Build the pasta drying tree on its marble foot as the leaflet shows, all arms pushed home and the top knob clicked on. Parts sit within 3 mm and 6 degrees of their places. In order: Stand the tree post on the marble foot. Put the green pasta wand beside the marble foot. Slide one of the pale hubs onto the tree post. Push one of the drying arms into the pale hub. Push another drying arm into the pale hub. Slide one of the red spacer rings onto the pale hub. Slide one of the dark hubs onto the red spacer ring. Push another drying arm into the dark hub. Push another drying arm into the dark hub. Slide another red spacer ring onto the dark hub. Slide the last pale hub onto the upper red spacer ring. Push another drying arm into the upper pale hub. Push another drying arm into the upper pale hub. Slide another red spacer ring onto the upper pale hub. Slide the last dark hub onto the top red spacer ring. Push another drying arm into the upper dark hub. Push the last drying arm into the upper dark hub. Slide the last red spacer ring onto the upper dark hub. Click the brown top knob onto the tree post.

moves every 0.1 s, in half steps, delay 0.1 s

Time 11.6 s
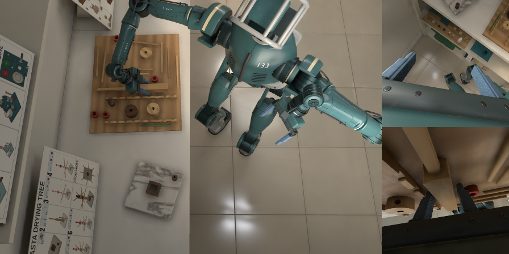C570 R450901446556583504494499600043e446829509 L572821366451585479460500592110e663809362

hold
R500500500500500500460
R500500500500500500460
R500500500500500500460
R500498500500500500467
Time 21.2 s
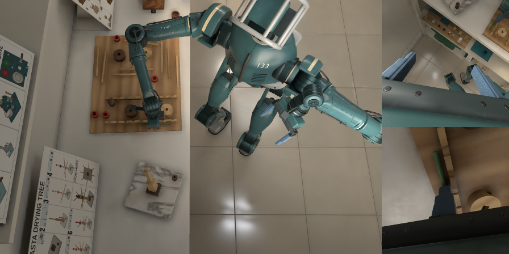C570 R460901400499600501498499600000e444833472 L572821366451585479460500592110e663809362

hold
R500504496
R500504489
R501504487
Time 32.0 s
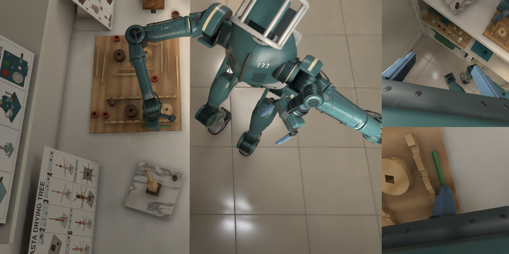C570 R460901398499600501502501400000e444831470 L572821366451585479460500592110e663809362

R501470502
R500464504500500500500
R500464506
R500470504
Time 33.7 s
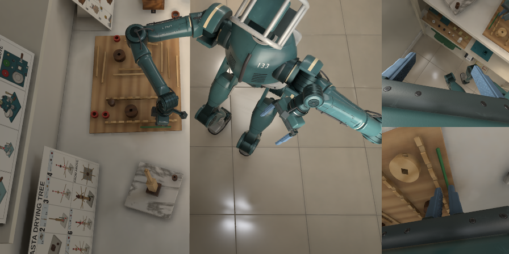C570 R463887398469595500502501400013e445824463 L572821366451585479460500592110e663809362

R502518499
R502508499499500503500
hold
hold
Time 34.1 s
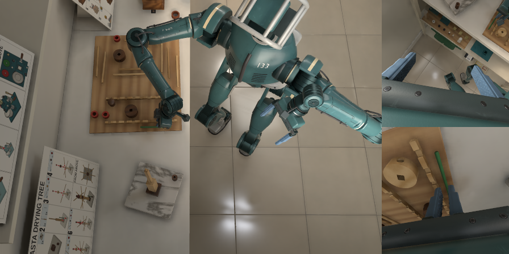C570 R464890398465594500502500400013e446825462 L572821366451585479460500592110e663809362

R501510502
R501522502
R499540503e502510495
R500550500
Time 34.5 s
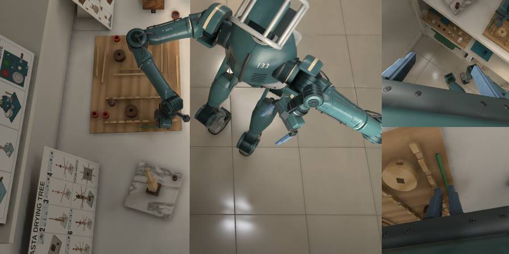C570 R464894398466594500502501400013e446826462 L572821366451585479460500592110e663809362

R500544500
R500532500
R500516500
hold
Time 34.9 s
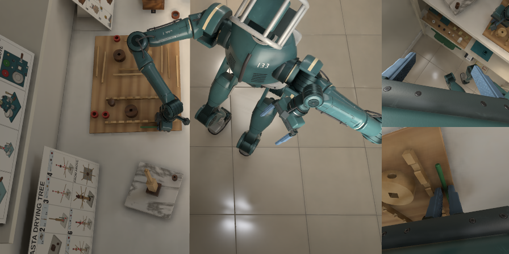C570 R464901398466594500502500400013e446829461 L572821366451585479460500592110e663809362

hold
R500500500500498500487
hold
hold
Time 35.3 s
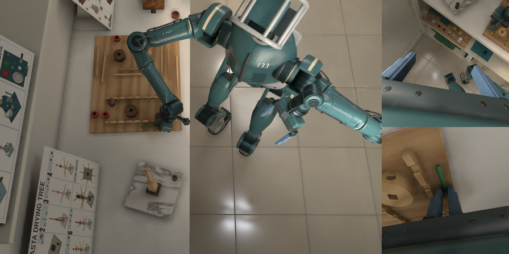C570 R464901398466594499503500400007e446829461 L572821366451585479460500592110e663809362

hold
hold
hold
R500480500
R500458500
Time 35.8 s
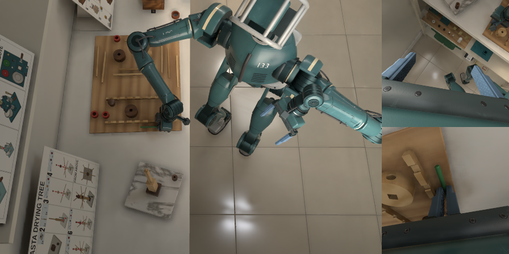C570 R464900398466594500503500400006e446828461 L572821366451585479460500592110e663809362

R499428498
R502412495500504496500
R511414476502512480500
R520430455501520461500
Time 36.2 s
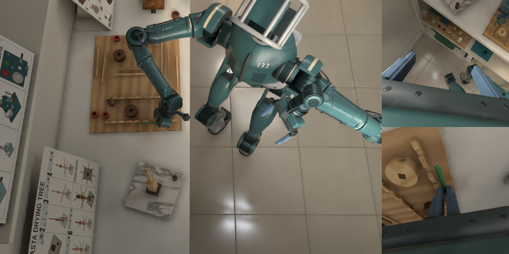C570 R465884396471596501499500400006e446822462 L572821366451585479460500592110e663809362

R528448436496526450500
R532456426493530442500
R533460423488532440500
R532460421486532441500
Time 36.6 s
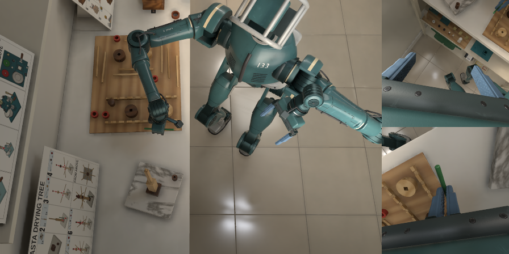C570 R471874381511599498478501403006e448823456 L572821366451585479460500592110e663809362

R529464420482532442500
R530466416478532442500
R527468415474532444500
R525470416470532445500
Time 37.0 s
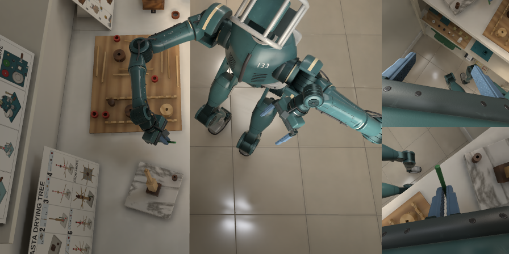C570 R477867364547585477456500410006e450829451 L572821366451585479460500592110e663809362

R523476415469532446500
R521482415466532449500
R517496417465532452500
R515506422465530458500
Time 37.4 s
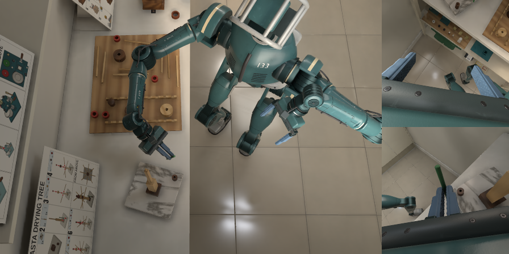C570 R481863346565555447437500423006e452841450 L572821366451585479460500592110e663809362

R510516442472524469500
R506520463479516481500
R502516484488508492500
hold
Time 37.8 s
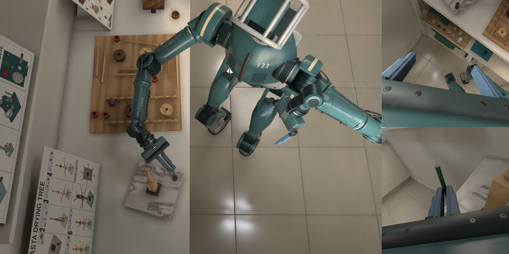C570 R482867338565535432428500431006e456851449 L572821366451585479460500592110e663809362

R502500499
hold
hold
hold
R503510501
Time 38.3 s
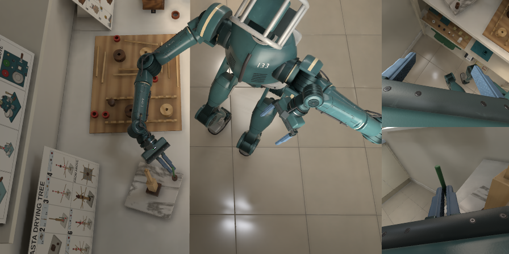C570 R483867337565535432428499431006e456852449 L572821366451585479460500592110e663809362

R503520501
R503528501
R500530500503500501500
R502526499
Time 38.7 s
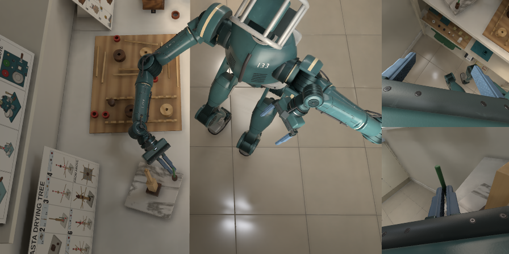C570 R483872338565535432428499431006e457854449 L572821366451585479460500592110e663809362

R502522499
R500514500
hold
hold
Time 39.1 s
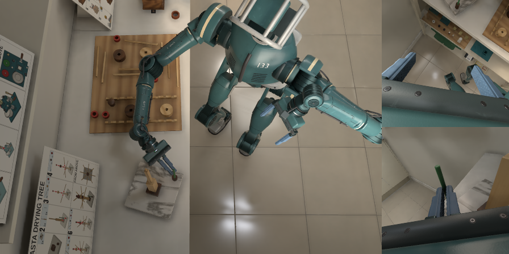C570 R483875338564536432428500431006e457855449 L572821366451585479460500592110e663809362

R500508500
R498516501
R500522500
R500518500
R500512500
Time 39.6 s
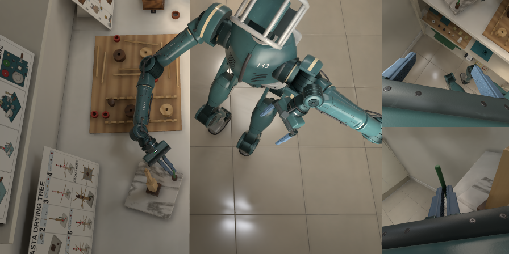C570 R483878338565536433428500431006e458857449 L572821366451585479460500592110e663809362

R500504500500500500512
R500504500
hold
hold
hold
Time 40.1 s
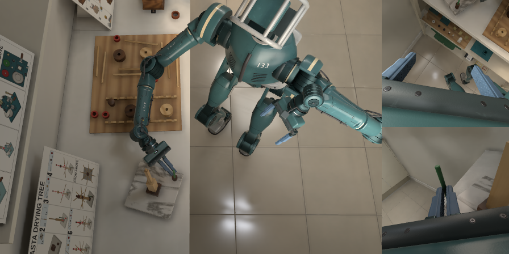C570 R483879338565535432428500431006e458857449 L572821366451585479460500592110e663809362

hold
hold
hold
R488492512e488492514
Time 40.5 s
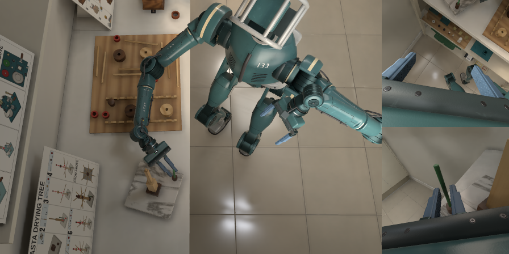C570 R483879338565536432428500431018e458857449 L572821366451585479460500592110e663809362

R475486528e477486529
R454476556e466486553
R443468582500496500540
R449472606503492503540
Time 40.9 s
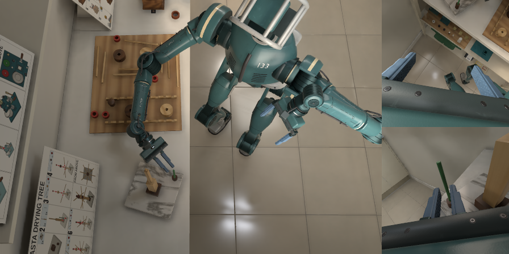C570 R477875346564536432428500431018e452854459 L572821366451585479460500592110e663809362

R463480624505486507540
R473486633505484507540
R478490633507484506532
R479494635507482506500
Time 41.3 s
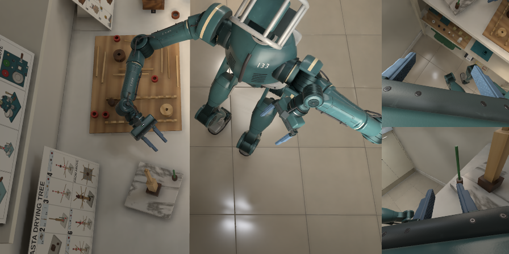C570 R469871372568540439434499425052e446850481 L572821366451585479460500592110e663809362

R477498636505482507500
R477502636505482507500
R477506636508482508500
R476508634506482508500
